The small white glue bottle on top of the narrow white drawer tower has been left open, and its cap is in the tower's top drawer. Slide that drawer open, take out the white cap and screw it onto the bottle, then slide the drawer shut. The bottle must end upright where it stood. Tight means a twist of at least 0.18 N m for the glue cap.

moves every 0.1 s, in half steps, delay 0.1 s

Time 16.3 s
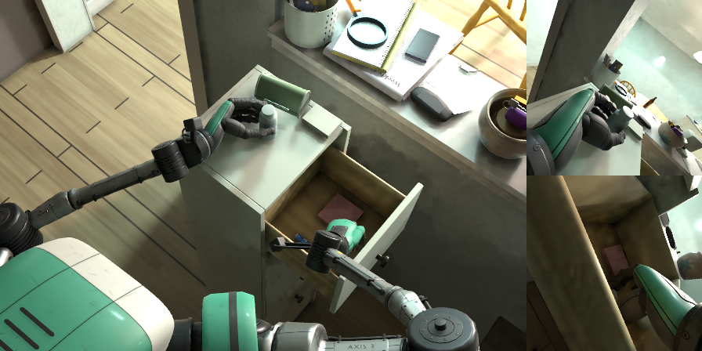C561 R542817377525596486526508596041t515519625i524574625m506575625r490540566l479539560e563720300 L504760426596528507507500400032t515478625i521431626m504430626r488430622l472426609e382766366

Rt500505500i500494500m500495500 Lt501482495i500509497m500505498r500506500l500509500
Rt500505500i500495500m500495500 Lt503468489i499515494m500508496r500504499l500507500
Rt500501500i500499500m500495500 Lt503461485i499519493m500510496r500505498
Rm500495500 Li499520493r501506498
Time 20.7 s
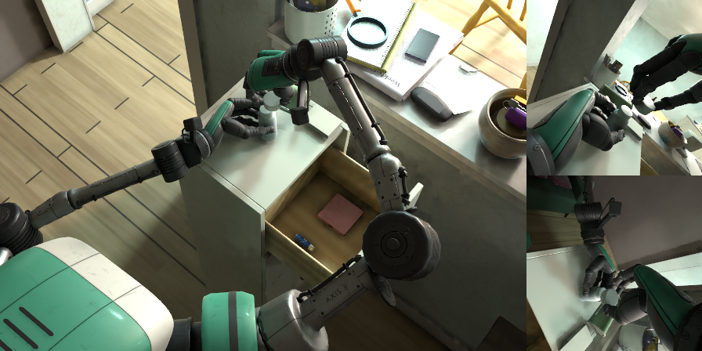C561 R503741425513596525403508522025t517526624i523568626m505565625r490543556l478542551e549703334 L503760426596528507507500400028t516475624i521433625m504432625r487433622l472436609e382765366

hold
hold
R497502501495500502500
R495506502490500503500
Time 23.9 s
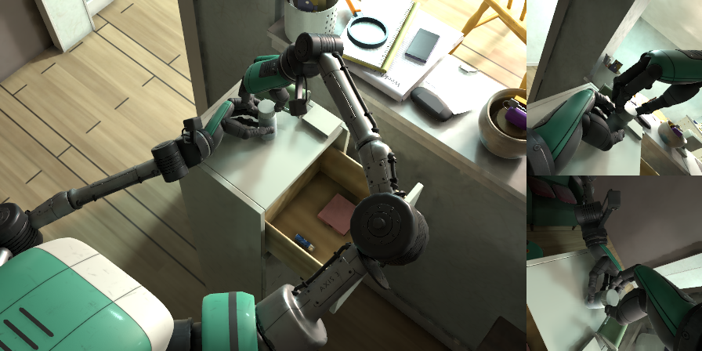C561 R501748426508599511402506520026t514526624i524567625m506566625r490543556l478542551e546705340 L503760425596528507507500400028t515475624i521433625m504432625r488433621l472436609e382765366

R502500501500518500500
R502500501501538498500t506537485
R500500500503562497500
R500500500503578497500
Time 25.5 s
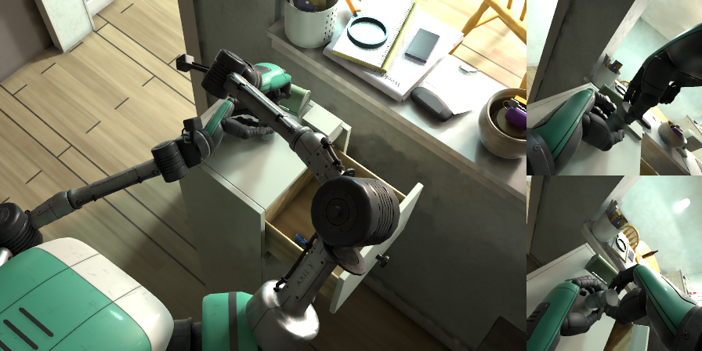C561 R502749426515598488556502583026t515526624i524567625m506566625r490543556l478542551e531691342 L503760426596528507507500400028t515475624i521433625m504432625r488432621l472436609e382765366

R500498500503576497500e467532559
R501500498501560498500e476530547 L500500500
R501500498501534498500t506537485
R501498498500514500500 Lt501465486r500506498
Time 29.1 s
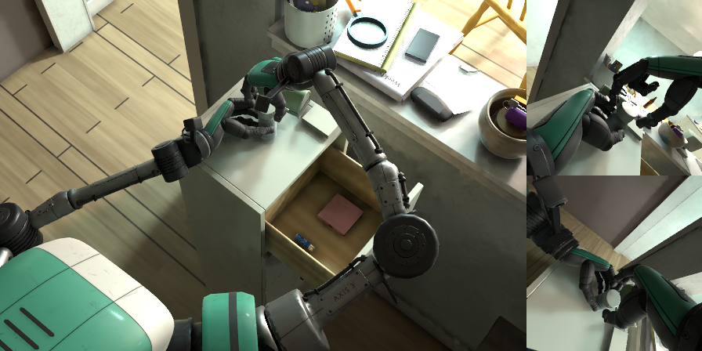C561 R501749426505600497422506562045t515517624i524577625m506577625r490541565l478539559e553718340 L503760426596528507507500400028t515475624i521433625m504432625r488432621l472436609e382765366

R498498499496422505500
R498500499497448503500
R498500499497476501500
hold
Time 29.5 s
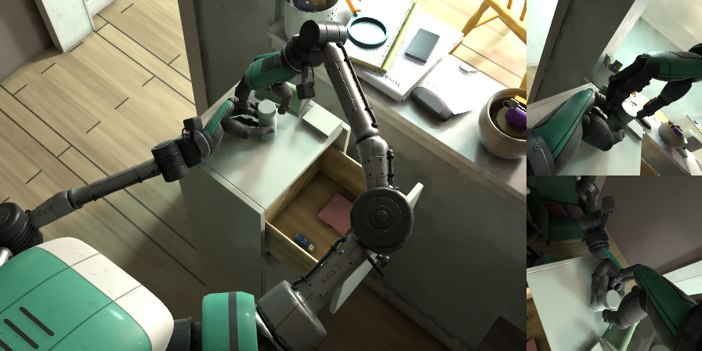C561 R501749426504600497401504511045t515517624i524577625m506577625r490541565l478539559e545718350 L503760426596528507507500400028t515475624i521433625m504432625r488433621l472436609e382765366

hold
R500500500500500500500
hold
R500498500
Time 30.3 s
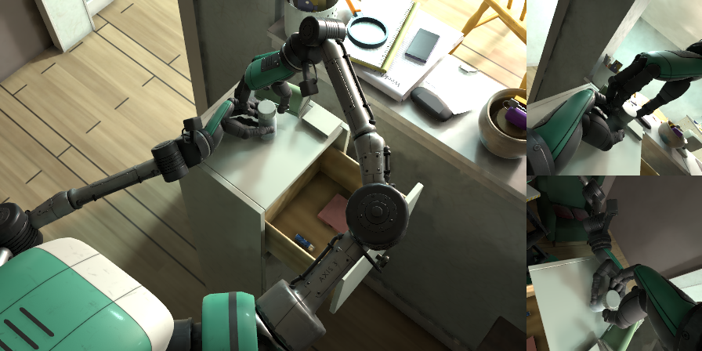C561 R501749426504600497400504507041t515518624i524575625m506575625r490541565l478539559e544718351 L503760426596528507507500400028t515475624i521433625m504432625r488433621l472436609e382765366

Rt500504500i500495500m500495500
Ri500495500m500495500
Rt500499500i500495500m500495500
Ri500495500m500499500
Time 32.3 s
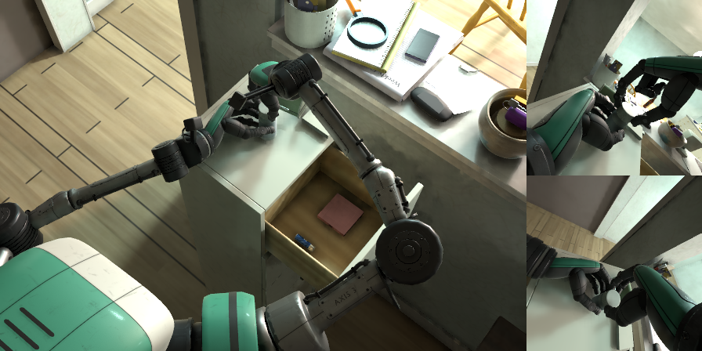C561 R501749426504600497463504593026t515525624i524565625m506566625r490542557l479541551e554715335 L504760426596528507507500400028t515475624i521433625m504432625r488433621l472436609e382765366

R500498500503586497500
R500496500503574497500t504531489i496484495m499483493r500501499
R500496500503560497500t503526491i497487495m499486494e470470519
R500498500503554497500
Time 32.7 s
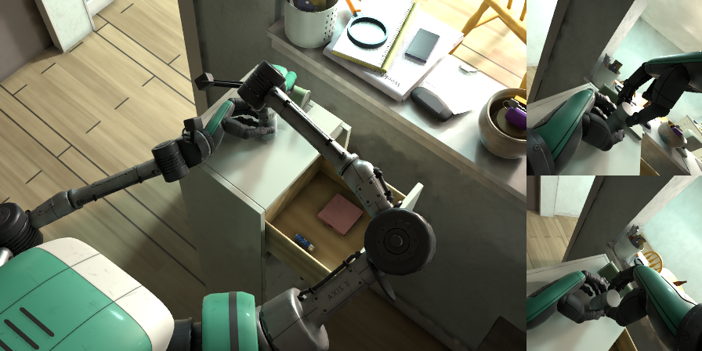C561 R501750426504600497520503598026t515525624i524565625m506566625r490543556l478542551e549707337 L504760426596528507507500400028t515475624i521433625m504432625r487432621l472436609e382765366

R503498499503554499500t504530490i498484495m500484493
R501498498503542499500t507534487i497483494m500482491
R501498498501528498500t509538484i497482493m499479490
R501498498501518498500
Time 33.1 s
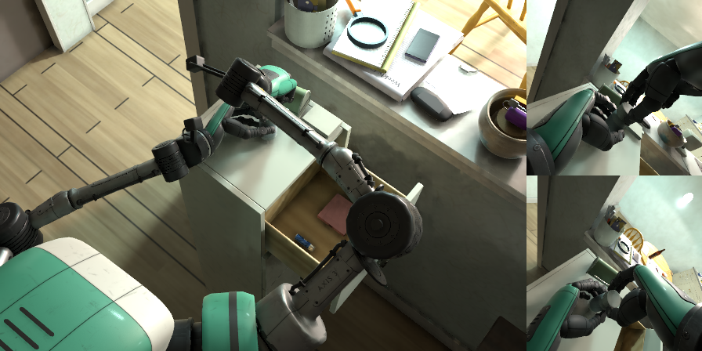C561 R502750426504600497552500586026t511525624i524564625m507567625r490543556l478542551e543702341 L504760425596528506506500400028t515475624i521433625m504432625r487432621l472436609e382765366

R501496498501514498500t511537485
R500500500500496500500 L500500500500500500500
R500500500
hold
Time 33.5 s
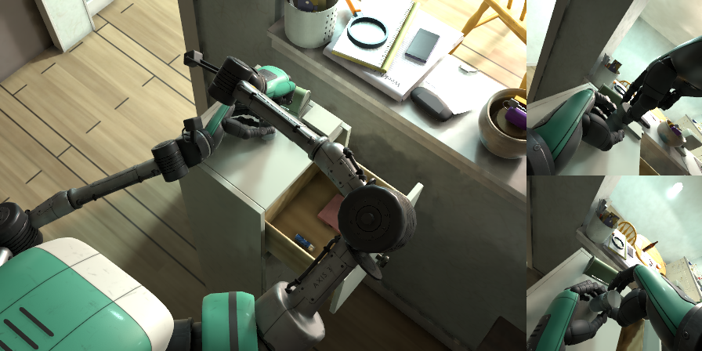C561 R501750426505600497558500582025t511525624i524564625m505567625r490543556l478542551e541701342 L504760425596528506506500400028t515475624i521433625m504432625r487432621l472436609e382765366

Rt511538484
L498498499
R500498500500504500500
R500498500500508500500
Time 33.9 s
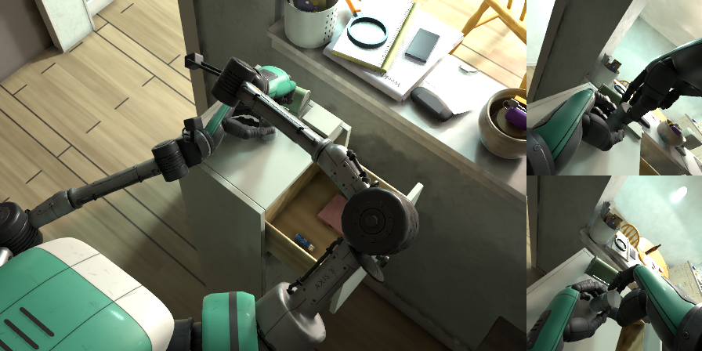C561 R502750426504600497555500583025t512525624i524564625m505566625r490543556l478542551e542701341 L504760425596528506506500400028t515475624i521433625m504432625r487432621l472436609e382765366

R501498498500512500500t512538484i496482493
R501498498501514498500
R501498498501514498500
hold
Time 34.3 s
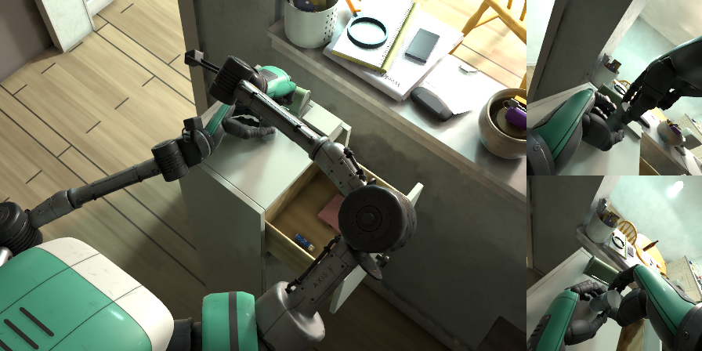C561 R502750426504600497560500580026t512524624i523564625m505566625r490543556l478542551e541700342 L504760425596528505505500400028t515475624i521433625m504431625r487432621l472436609e382765366

hold
hold
Rt509526492i499488496m501486494
Rt502506499i500497499m500497499
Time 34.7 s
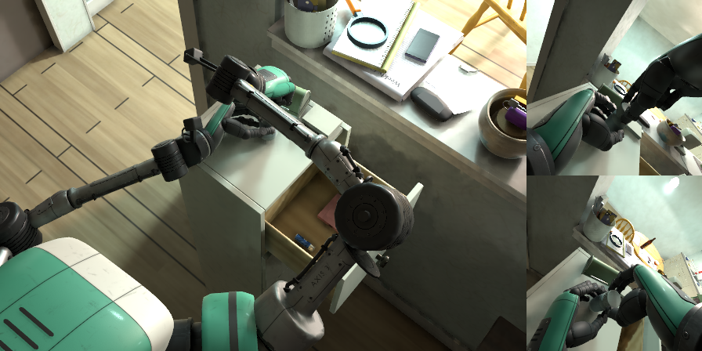C561 R502750426505600497563500578026t512524624i523564625m505566625r490543556l478542551e540700343 L504760425596528505505500400028t514475624i521433625m504431625r487432621l472436609e382765366

Rt500499500i500501500m500501500
Rt500499500i499502500m499501500 Lt504465486r501506498
Rt501499500i499502500m499501500
Rt501498500i499502500m499502500
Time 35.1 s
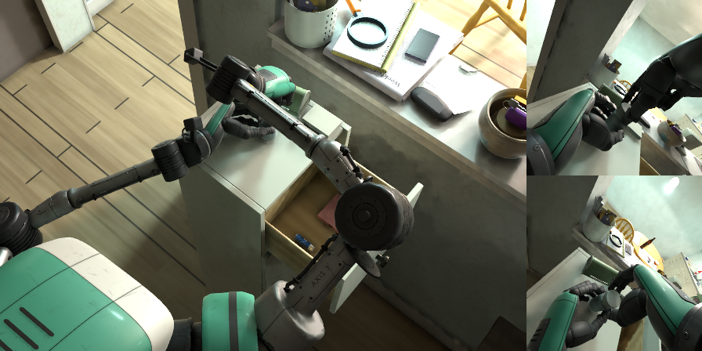C561 R502750426505600497563500578030t511522624i524566625m505568626r490543556l478542551e540700343 L504760425596528506506500400028t515475624i521433625m504432625r487432621l472436609e382765366

Rt501494500i500506500m500506500r500499502l500499501
Rt502491500i500514500m501511500r500496504l501497503
R498500499t502492500m502510500r500499505l500499504
Rt502496500i500506500r500499503l500499503
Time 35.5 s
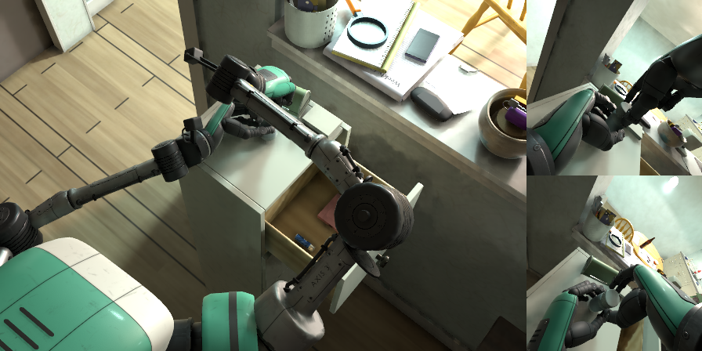C561 R502750426505600497563500577042t512517624i523574625m505574626r490542558l478541552e540700343 L504760425596528506506500400028t516475624i521433625m504432625r488433621l472436609e382765366

Rr499501505l500501504
Rt501500500l501499504
Rl501499504
Rr500500502
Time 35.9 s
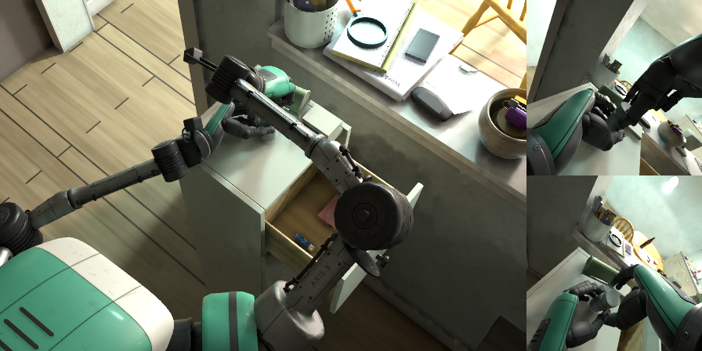C561 R502750426505600497563500577052t514513624i523580625m506580626r490541563l478540557e540700343 L504760425596528506506500400028t516475624i521433625m504432625r488433621l472436609e382765366

hold
Rr500499501
R500490500
R498466499r500499501
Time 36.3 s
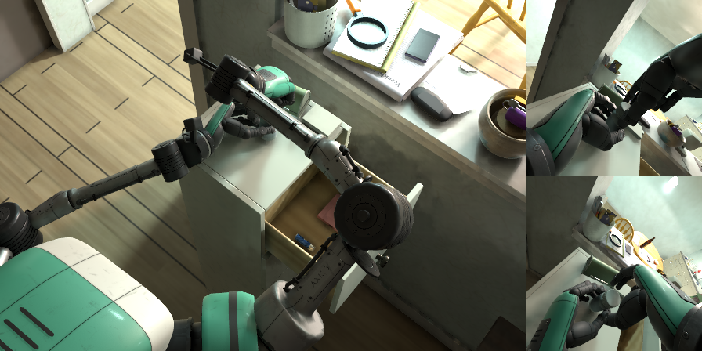C561 R502750426505600497563500577052t515513624i523580625m506580626r490541565l479539559e540700343 L504760425596528506506500400028t516475624i521433625m504432625r488433621l472436609e382765366

R506444496503500503500
R529444478509500511500
R559464457514502520500
R587494437521502526500
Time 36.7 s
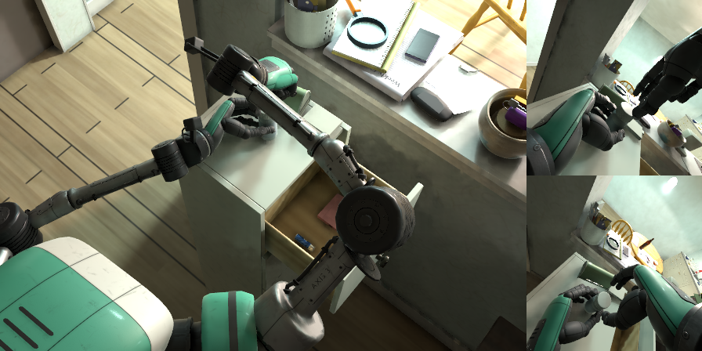C561 R503741425502600499563499577052t515513624i523580625m506580626r490540566l479539559e542699339 L503760426596527506506500400028t516475624i521433625m504432625r488433621l472436609e382765366

R602516425524500529500
R597526425525500532500
R589528431524500529500
R583528435522500529500e523712440
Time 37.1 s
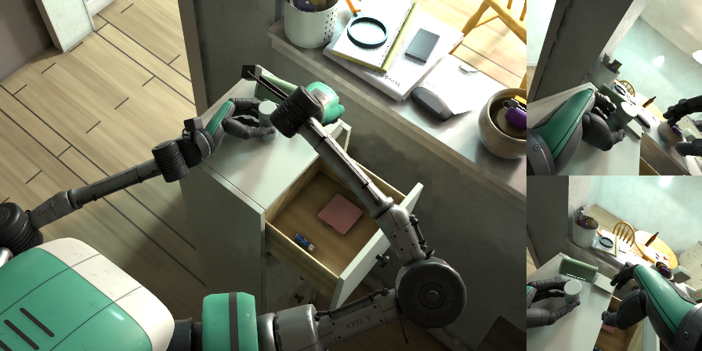C561 R521742412482597516564499577052t515513624i523580625m506580626r490540566l479539559e562724320 L504760425596528506506500400028t516475624i521433625m504432625r488433621l472436609e382765366

R587530432522500529500e490704435
R599530426523502531500e463686428
R608534419524502534500e440670433 Lt501465486
R611532417526502534500e426644445
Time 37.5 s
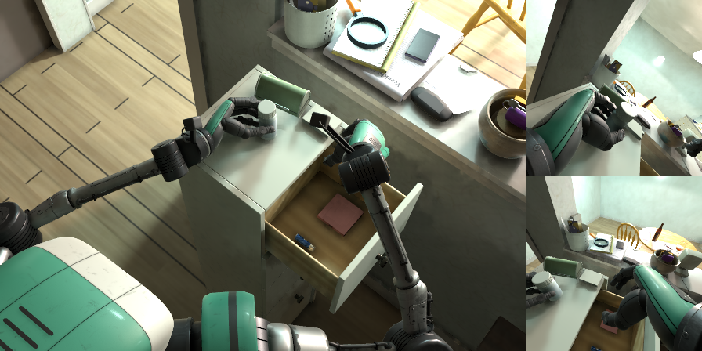C561 R538747399462587532564499577052t515513624i523580625m506580626r490540566l479539559e562765307 L503760426596528506506500400028t516475624i521433625m504432625r488433621l472436609e382765366

R611536417526502534500e424614457
R607538422525502532500
R599546426524500529500
R585560436521500526500
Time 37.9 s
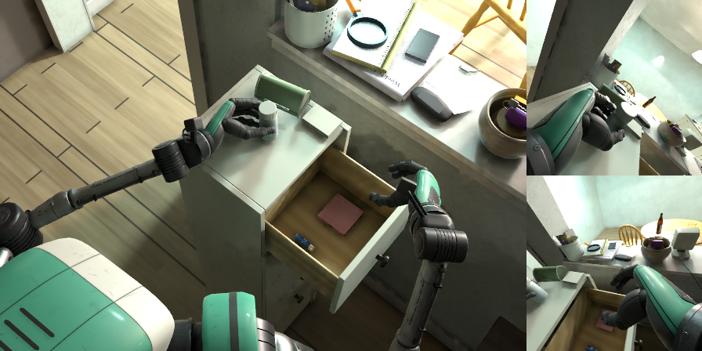C561 R559753383444568548565500576052t515513624i523580625m506580626r490540566l479539559e547790298 L504760425596528506506500400028t516475624i521433625m504432625r488433621l472436609e382765366

R569580447514500520500
R552598461509500511500
R536614470
R516608484
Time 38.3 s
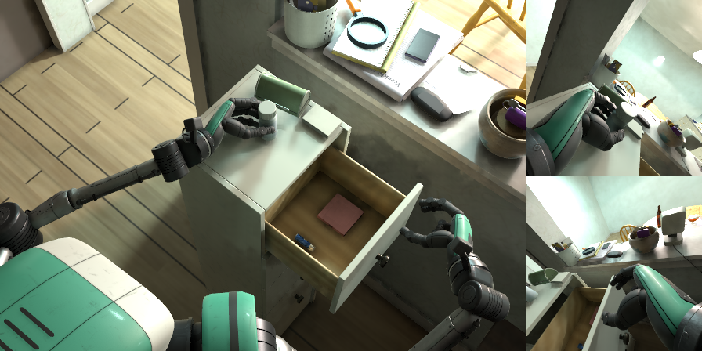C561 R573767372435553555565500576052t515513624i523580625m506580626r490540566l479539559e536800295 L504760425596528506506500400028t516475624i521433625m504432625r488433621l472436609e382765366

R495576502
R477538518
R473512523
R477502518
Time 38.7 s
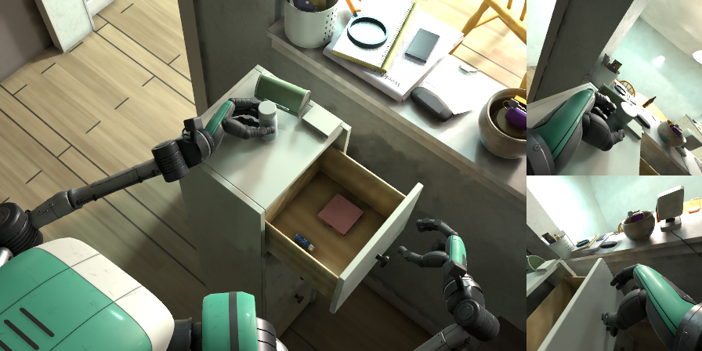C561 R574784372435552555565500576052t515513624i523580625m506580626r490540566l479539559e527805293 L504760425596528506506500400028t516475624i521433625m504432625r488433621l472436609e382765366

R489498509
hold
hold
R488500511 Lt500471490i500516495m500509497r500503499
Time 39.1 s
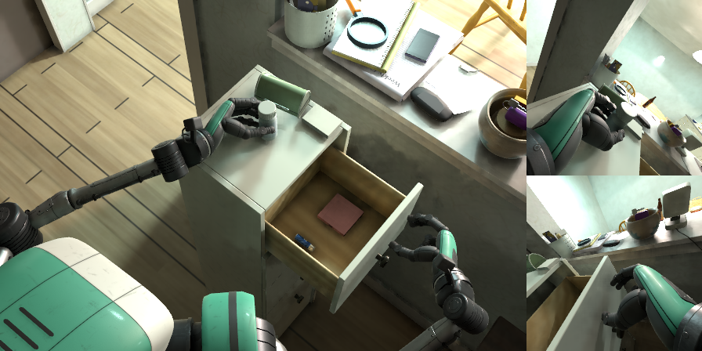C561 R571784374435553555565500576052t515513624i523580625m506580626r490540566l479539559e526806293 L504760425596528506506500400028t516475624i521433625m504432625r488433621l472436609e382765366

R473500523 Lt500489498i500506499m500503499r500501500
R458498536 Lt500501500i500499500m500499500r500499500
R445498544i501501500 Lt500501500r500499500l500498500
R439498549 Lt500501500i500498500m500498500r500498500l500497500
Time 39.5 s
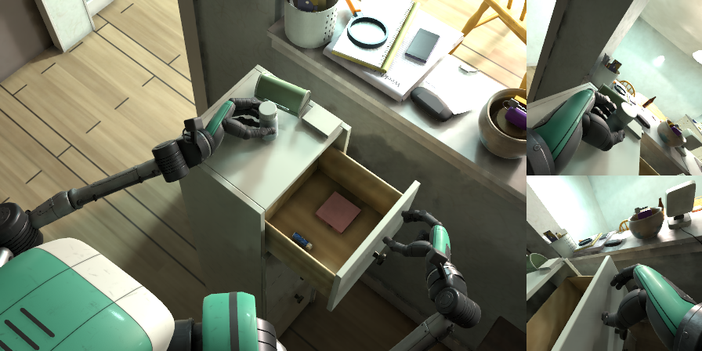C561 R567784378436553555566501575052t515513624i523580625m506580626r490540566l479539559e524807294 L504760425596528506506500400030t515477624i521432626m504431625r487432621l472436609e382765366

R438500551 Lt500501500i500498500m500498500r500497500l500496500
R441498550 Lt500505500i500495500m500495500r500495500l500494500
R441498550 Lt500509500i500490500m500490500r500489500l500487500
R441498550501500498500i502500501 Lt500512500i500486500m500486500r500486501l500482500
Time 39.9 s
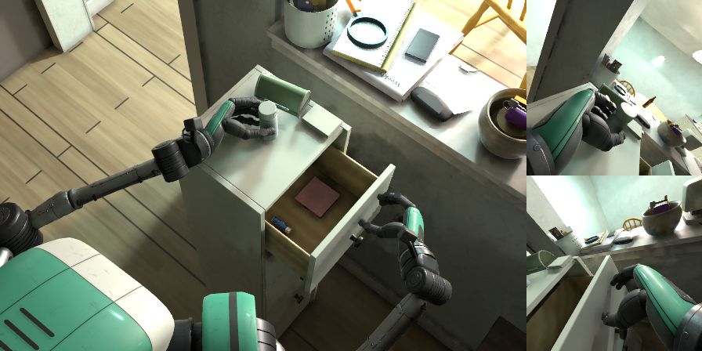C561 R555784388436553555566501576052t515513624i523580625m506580626r490540566l479539559e520809296 L504760425596528506506500400036t515479624i521429626m504428625r487429621l472431609e382765366

R439498549 Lt500513500i500486500m500485500r500484501l501484500
R439498549 Lm500491500r500491500
R441500548 L496500501
R450500542 L485498499l500498499
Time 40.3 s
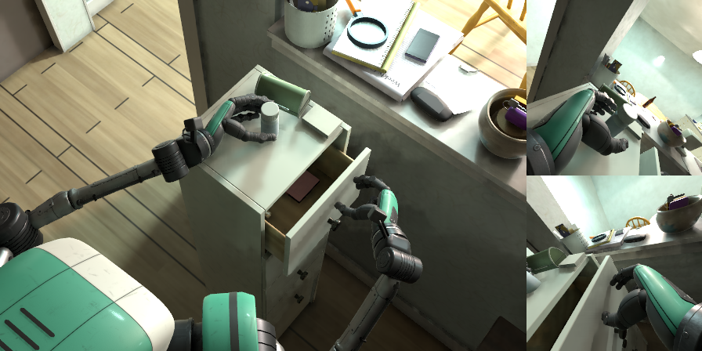C561 R544784398436553556566500575053t515513624i524580626m506580626r490540566l479539559e517810299 L504760425596528506506500400066t515494624i521413626m503412626r487411622l473411609e382765366

R459500533 L469494498
R471498524 L446488496
R480498516i500500499 L426482494l500500501e430492495
R489498509 L410474492l500501501e414480492
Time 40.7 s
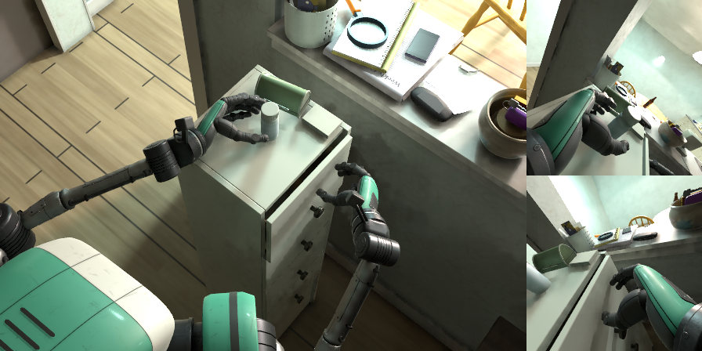C561 R536784405436553556566500575053t515513624i525581626m506580626r490540566l479539559e515811302 L498759425596528506506500400069t515495624i521412626m503411625r487411621l473410608e377766366

L405468493l500499500
L420468494l500499500
L443478493
L470486496
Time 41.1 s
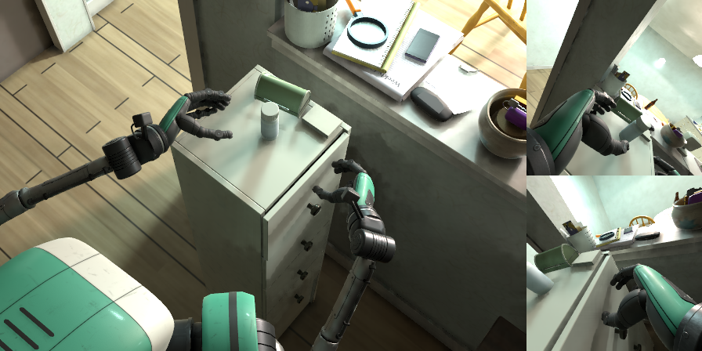C561 R534784406436553556566500575053t515513624i524581625m506580626r490540566l479539559e515811302 L481753424596528507507500400069t515495624i521412626m503411625r487411621l472409609e360762363

hold
hold
hold
Ri500499501
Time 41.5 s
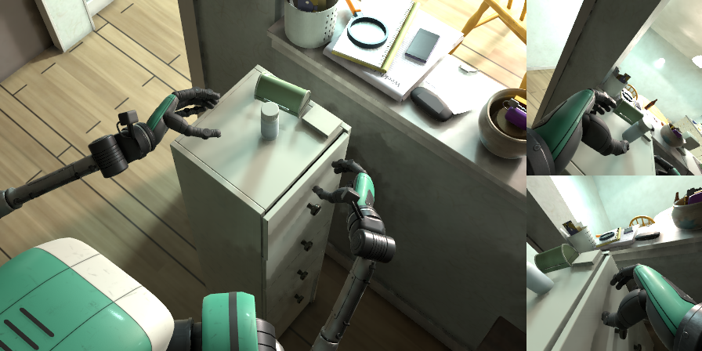C561 R534784406436553556566500575053t515513624i524581625m506580626r490540566l479539559e515811302 L477752423596528506506500400069t515495624i521412626m503411625r487411621l472409609e357761362

R497500501
R495500502
R494502504i499499500
R494502506
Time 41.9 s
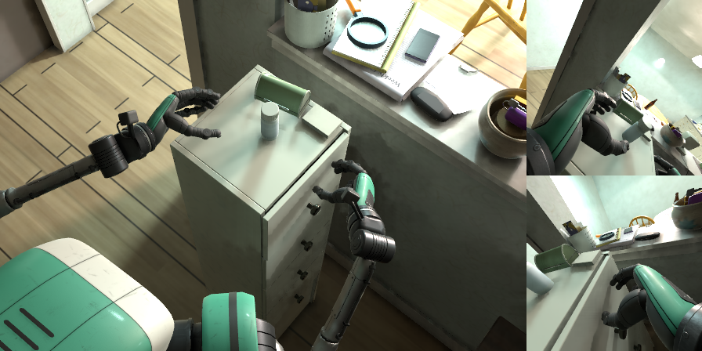C561 R534784406436553556566500575053t515513624i524580626m506580626r490540566l479539559e515811302 L477752423596528506506500400069t515495624i521412626m503411625r487411621l472409609e357761363

R494500506
R492500506
R492500506
R492500506i501500500
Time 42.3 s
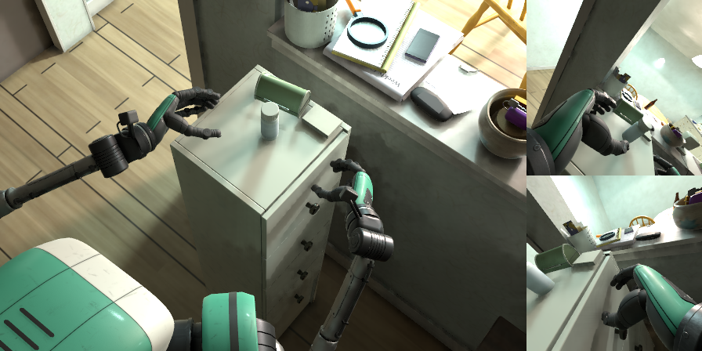C561 R534784406436553556566500575052t515513624i523580626m506580626r490540566l479539559e515811303 L477752423596528506506500400069t515495624i521412626m503411625r487411621l472409609e357761363

R490502505i501501500
R489502507
R497500501i502501500
hold
